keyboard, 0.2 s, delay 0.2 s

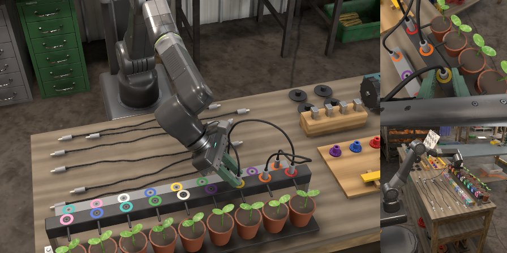R 99 928 819, 64 74 -18, -26 0 -96, 28. Base. Camera 1056, -1 68 73, 100 1 0

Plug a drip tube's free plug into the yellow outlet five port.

> a4 r4 w1 z2
